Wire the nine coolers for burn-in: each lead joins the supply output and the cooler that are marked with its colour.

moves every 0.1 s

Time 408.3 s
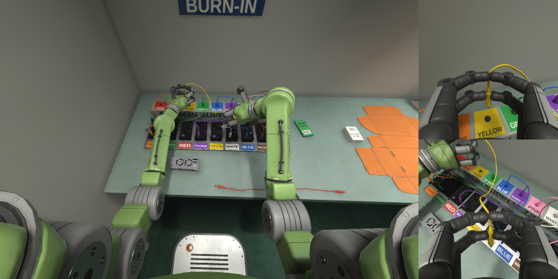C555 R521631368461575553580499560000t518494630i518507631m482514629r482494629e549621268 L471639420528504596596500472000t519507630i518495630m482491629r482510629e451633282

R480517498498498499500 L502533506
R485512499 L503523508
R492507499 L502514506
R496502498 L501506502500500500500
L501502500
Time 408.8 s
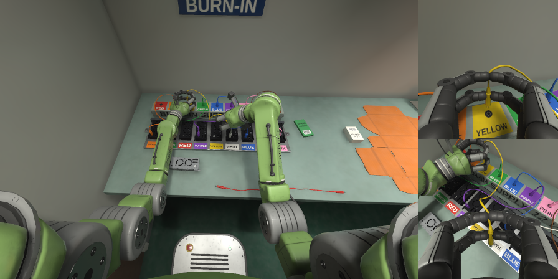C555 R515636368461576551579500561000t518494630i518507631m482514629r482494629e547622267 L472648423527502596596500473000t519507630i518495630m482491629r482510629e452636286

hold
R500500499
hold
hold
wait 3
R501499499
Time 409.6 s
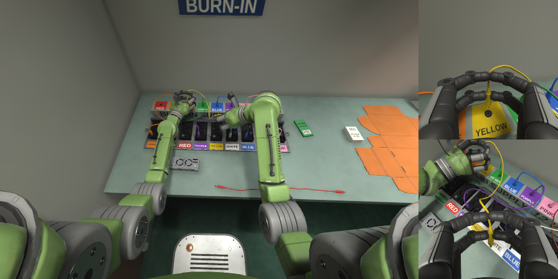C555 R515636368460576551579500561000t518494630i518507631m482514629r482494629e547623267 L472648423527502596596500473000t519507630i518495630m482491629r482510629e452636286

hold
hold
hold
L501503499
L502508500
R500499499 L502508500
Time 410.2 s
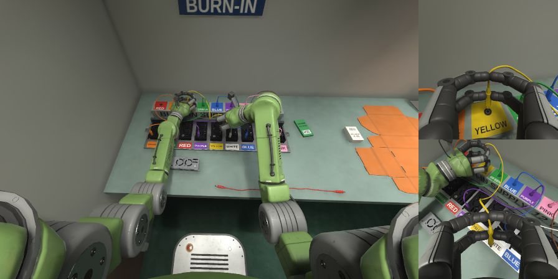C555 R515636368460576551579500561000t518494630i518507631m482514629r482494629e547623267 L472650423527502596596500473000t519507630i518495630m482491629r482510629e452636287

L501506500
L500504499
L500505498
L500506498
L500508498
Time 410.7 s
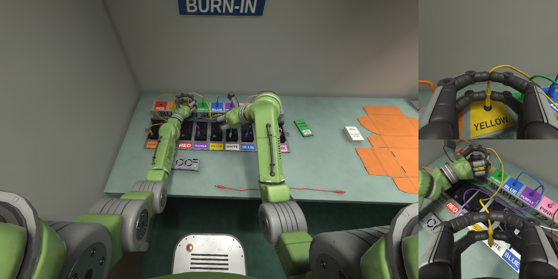C555 R515636368460576551579500561000t518494630i518507631m482514629r482494629e547623267 L472654423527502596596500473000t519507630i518495630m482491629r482510629e452636288

L500509498
L500510497
hold
R500500500
hold
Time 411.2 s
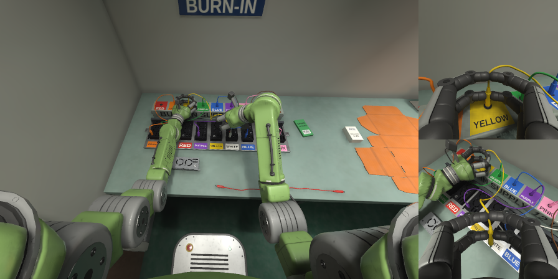C555 R515636368460576551579500561000t518494630i518507631m482514629r482494629e547623268 L472655424527502596596500473000t519507630i518495630m482491629r482510629e452636289

hold
hold
L500512496
L499518495
L499521495m500526481
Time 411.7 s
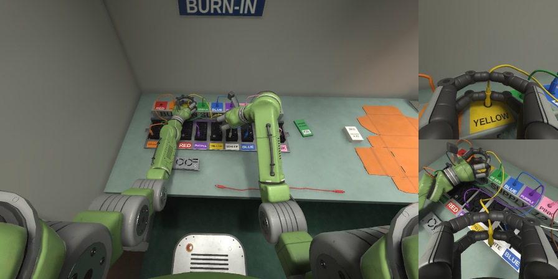C555 R515635369460576551579500561000t518494630i518507631m482514629r482494629e547623269 L472656424528500596596501472000t519507630i518495630m482491629r482510629e452635290

hold
L500510497
L500499498t500482486i500527477m500525481r500475482
Rt501518485 L499496498t500488491i500519485m500519488r500482488
Lt500500497i500502495m500504497r500496497
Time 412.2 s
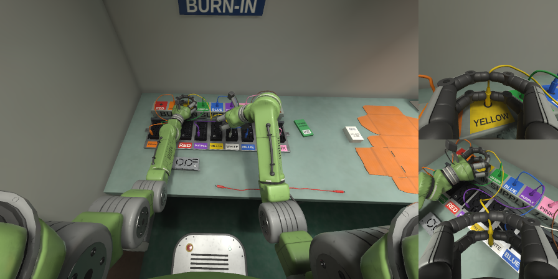C555 R515636368460576551579500561000t518494630i518507631m482514629r482494629e547623268 L472655423527503596596500473000t519507630i518495630m482491629r482510629e452636288

Lt500510500i500489500m500493501r500506501
Lt500511501i500486501m500491502r500508502
Lt500511502i500485502m500490502r500508502
L500498499t500504501i500493501m500494501r500505501
Li500499500m500498500r500501500
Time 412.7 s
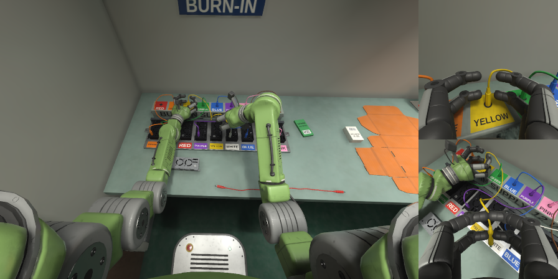C555 R515636368460576551579500561000t519494630i518507631m482514629r482494629e547623267 L472655423527502596596500473023t519519631i518480631m482481631r482519631e452636287

L500497497t500499500m500501500
L496489489
L492480481499500500500m500501500
L490471481498500501500
L489464488496500501500
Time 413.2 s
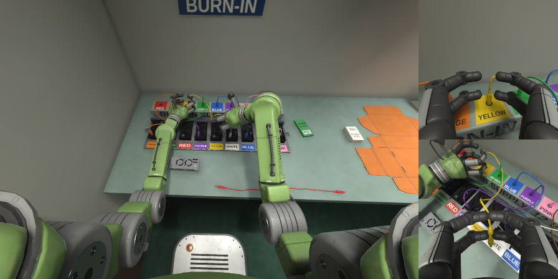C555 R515636368460576551579500562000t519494630i518507631m482514629r482494629e547623267 L469648417527504596596500473021t519519631i518482631m482482631r482518631e451639280

L489461493495500501500
L490455494493500502500
L490446492490500503500
L490438491488500503500
L491436489487500503500
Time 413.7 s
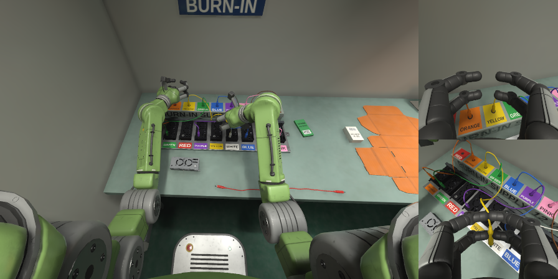C555 R515636368460576551579500562000t519494630i518507631m482514629r482494629e547623267 L464622413527521594596500472021t519519631i518482631m482482631r482518631e449630280

L503442486485504505500
L524454483483511507500
L543469481481518508500
L555483479481522508500
Re500501501 L547492482486518506500e511467517
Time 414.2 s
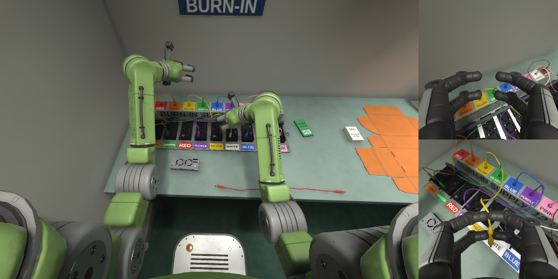C555 R515636368461576551579500561000t519494630i518507631m482514629r482494629e547623268 L475602405539548578589501455021t519519631i518482631m482482631r482518631e451612292

L525497490493510503500
hold
hold
hold
hold
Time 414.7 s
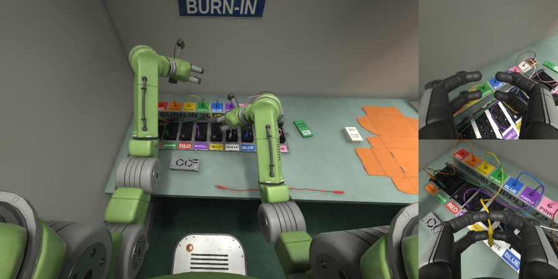C555 R515637368460576551579500561000t519494630i518507631m482514629r482494629e547624267 L485602401546557568583500444021t519519631i518482631m482482631r482518631e453608294

L501500500
L502501500
hold
hold
hold
B499502500
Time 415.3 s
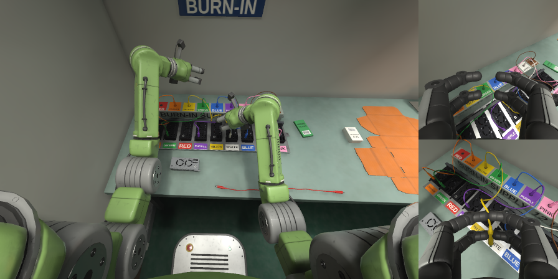C555 R515637368460576551579500561000t519494630i518507631m482514629r482494629e547624267 L485602402546557568583500444021t519519631i518482631m482482631r482518631e453608294

L500499499 B494511500
B486525500
B480537499
B476544499
R494497497500500499500 B475546500
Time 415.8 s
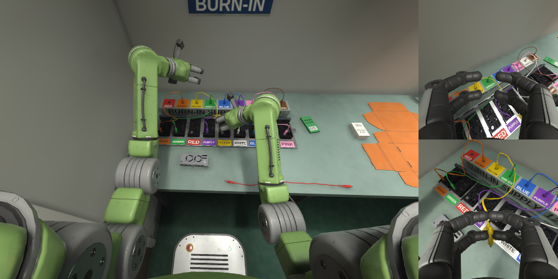C555 R514637367460576551579500562000t519494630i518507631m482514629r482494629e545624267 L484602401546557568583500444021t519519631i518482631m482482631r482518631e451608293

B477541500
B483531500
B491517500
hold
hold
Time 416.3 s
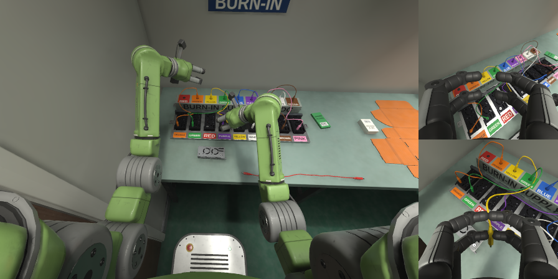C555 R517636369461577551579499561000t519494630i518507631m482514629r482494629e549624269 L486602402546557568583500444021t519519631i518482631m482482631r482518631e455608295

hold
hold
hold
hold
hold
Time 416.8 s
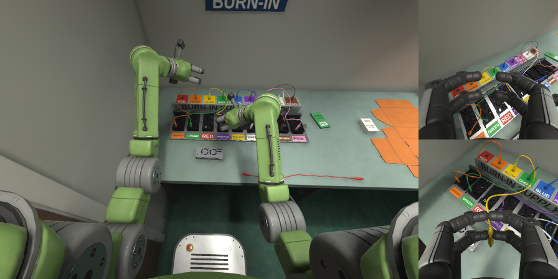C555 R516636368461577551579500562000t519494630i518507631m482514629r482494629e547624268 L485602402546557568583500444021t519519631i518482631m482482631r482518631e453608294

hold
hold
hold
hold
hold
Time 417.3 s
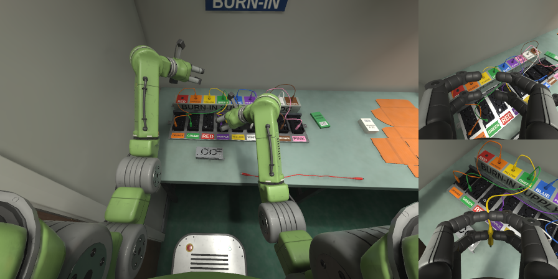C555 R515637368461577551579500562000t519494631i518507631m482514629r482494629e546624268 L485602402546557568583500444021t519519631i518482631m482482631r482518631e453608294

R503500502504502502500
R509503507510505505500
R515506512516509508500
R520507516520512510500
R522507517522513511500
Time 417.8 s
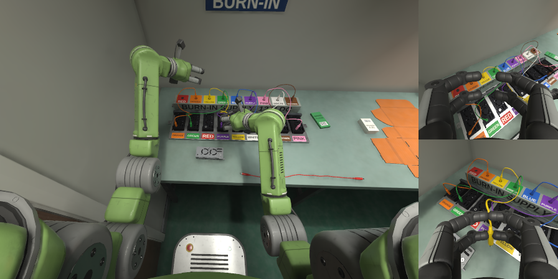C555 R521639374460560570586497551000t519494631i518507631m482514629r482494629e548631259 L485602402546557568583500444021t519519631i518482631m482482631r482518631e453608294

R522507517523513511500
R521508517524513511500
R519510516524512511500
R516516512521510510500
R512522509519508508500
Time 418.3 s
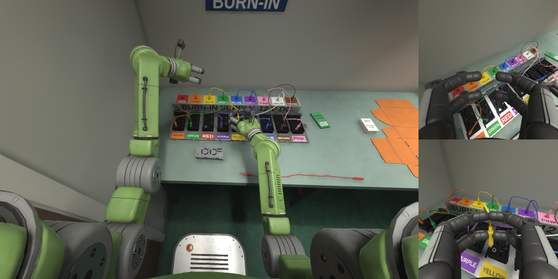C555 R532643384470518594595499531000t519494630i518507631m482514629r482494629e549640248 L485602402546557568583500444021t519519631i518482631m482482631r482518631e453608294

R509524508516507506500
R505525509509504504500
R500521510504502501500
R498513507
R498506503
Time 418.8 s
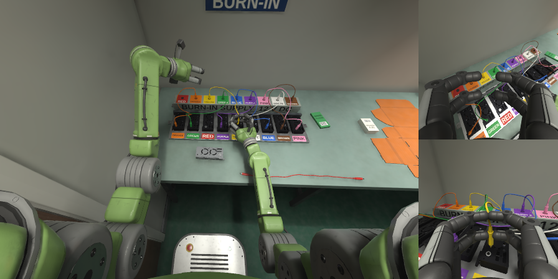C555 R534654389476502597597500524000t519494630i518507631m482514629r482494629e549646251 L485602402546557568583500444021t519519631i518482631m482482631r482518631e453608294

R499502500
hold
R500499499
hold
hold
hold
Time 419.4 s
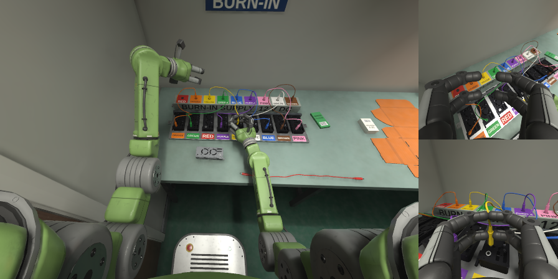C555 R534655389476502597597500524000t519494631i518507631m482514629r482494629e549646251 L485602402546557568583500444021t519519631i518482631m482482631r482518631e453608294

hold
R499499499
hold
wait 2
R497503499
R495507498500500499500
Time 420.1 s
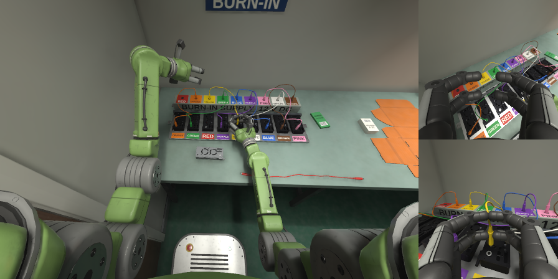C555 R533656389476502597597500524000t519494631i518507631m482514629r482494629e549646252 L485602402546557568583500444021t519519631i518482631m482482631r482518631e453608294

R497508498
R499506499
R500505499
R500505499
R500506499
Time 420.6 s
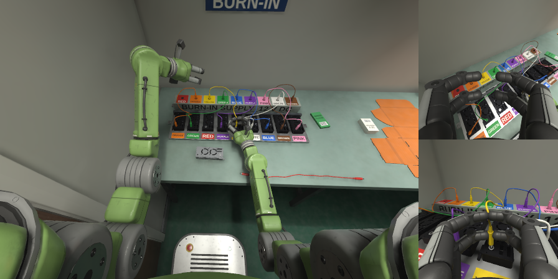C555 R532660389476502597597499524000t519494631i518507631m482514629r482494629e549647252 L485602402546557568583500444021t519519631i518482631m482482631r482518631e453608294

R500507498
R500507498
R500508498
hold
hold
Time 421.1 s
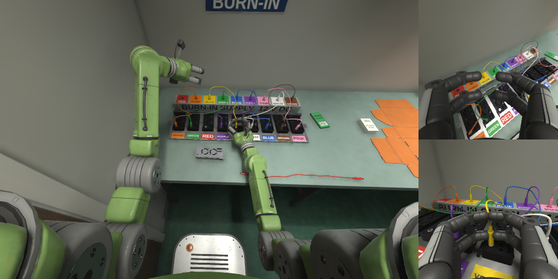C555 R532662389476502597597499524000t519494631i518507631m482514629r482494629e549647253 L485602402546557568583500444021t519519631i518482631m482482631r482518631e453608295

hold
hold
R500509497 L504502495499502502500
R500514497 L510507489498504504500
R500516496 L517512483497506506500
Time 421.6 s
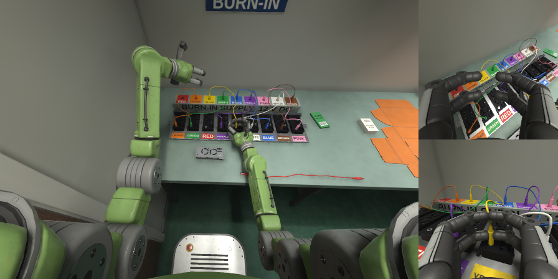C555 R533662390476501597597499524000t519494631i518507631m482514629r482494629e549647253 L487604400546559566581502442021t519519631i518482631m482482631r482518631e454608294

L521516480496507507500
R500507499 L523518479495508508500
R501499500i500472477r500525480 L523518479495509508500
R501498500t500512490i500480484m500480488r500518487 L524518478495509508500
R500496498t500499497i500497495m500493497r500502497 L523516477496508508500
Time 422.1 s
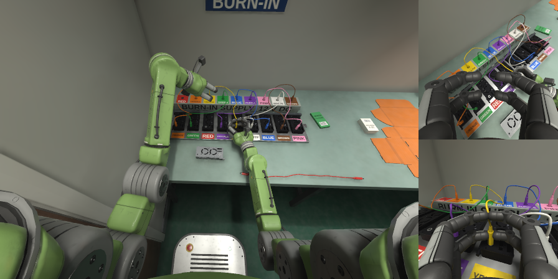C555 R533662389476503597597499524000t519494631i518507631m482514629r482494629e549647252 L499613387546571554571508430021t519519631i518482631m482482631r482518631e459610289

R502489491498498500500t500489500i500510500m500503502r500490501 L521514477496508507500
R504481483496497499500t500488500i500512500m500505502r500488501 L519514479496507507500
R504473483492495497500t500489501i500513501m500506501r500487501 L518513479496507507500
R505472488486492495500t500496501i500506501m500504501r500494501 L517513480497507506500
R510473493482491493500m500501500 L517514481497507506500
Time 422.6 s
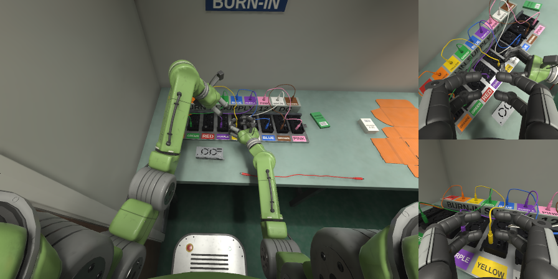C555 R534652383468516593595498533022t519481630i518519630m482519631r482481630e549644248 L510622376542580543559512420021t519519631i518482631m482482631r482518631e463611285

R526483488481489490500t500501500r500501500 L519516480496507507500
R542492480483487487500i500499500 L521518479495508507500
R550499475486486485500 L522519477495508508500
R553503473488486485500 L522518475496508508500
R554506472489487486500 L522518475496508508500
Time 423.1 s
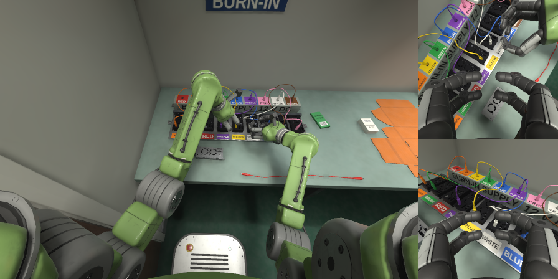C555 R556650372458551575583489554020t519482630i518518630m482518631r482482630e554639256 L521632363535588531545513412021t519519631i518482631m482482631r482518631e468611282

R553506472490487486500 L521519476496508508500
R553507473489486485500 L521519477496508507500
R553507473489486485500 L521519477495508507500
R553506473489487486500 L521519477495508508500
R553507472489487486500 L521520476496508508500e515503499
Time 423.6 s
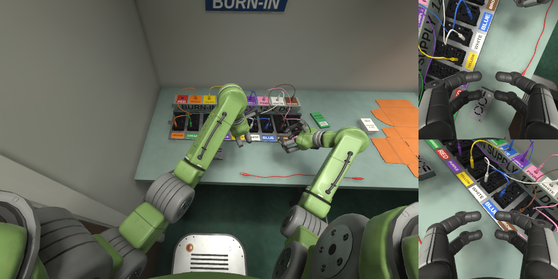C555 R583654358459572555566482573020t519482630i518518630m482518631r482482630e567633265 L532642352526594520531511406021t519519631i518482631m482482631r482518631e475611280

R553507472489486485500 L521519475496508507500
R553506472489486485500 L520519475496509507500
R553506472490486485500e524478512 L520519476496509508500e508500499
R552507472490486486500e524482510 L521520476496508508500
R552507472489486486500 L521519476496508508500
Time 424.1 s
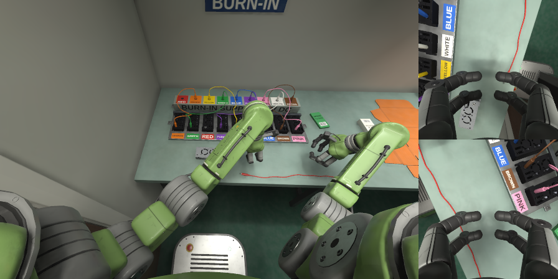C555 R613659342471591530541483590020t519482630i518518630m482518631r482482630e580624272 L543654339514599509514507401021t519519631i518482631m482482631r482518631e484612279

R553509472489487485500 L520520476496508508500
R554508472490487485500 L519521477496507507500
R552509472490487485500 L516524478496507506500
R549516474491488487500 L506528485497505504500
R544524478492489489500 L496530492499502502500
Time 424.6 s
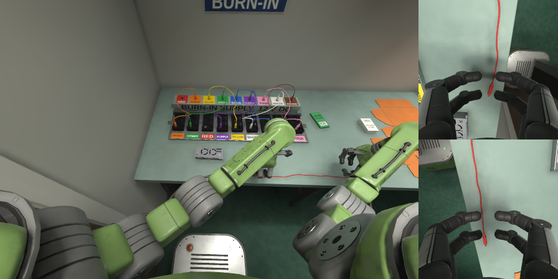C555 R643664325492599506515495599020t519482630i518518630m482518631r482482630e591622275 L553666327501600501499501400021t519519631i518482631m482482631r482518631e492611278

R531527487495493492500 L490525496500501500500
R518525495 L489517498
R509518500 L492509500
R505511501 L495505499500500500500
L497501499
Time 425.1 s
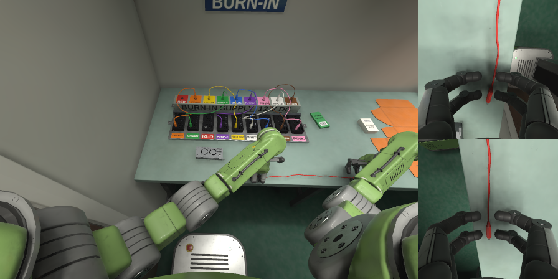C555 R658677320500600499508501600020t519482630i518518630m482518631r482482630e595623275 L549677325500600500498500400021t519519631i518482631m482482631r482518631e489616276

R499502500 L498500499
hold
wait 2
R499499499
hold
L498499499
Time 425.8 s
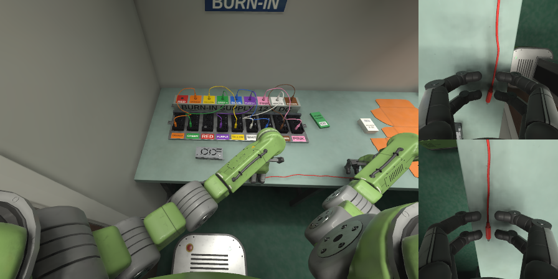C555 R658678320500600500507500600020t519482630i518518630m482518631r482482630e595623275 L548677326500600500498500400021t519519631i518482631m482482631r482518631e489616276

L497499499
hold
hold
L498499499i500499500m500499500r500501500
R499499499500499500500 L496499497t500501500
R499500499 L494500496500501500500
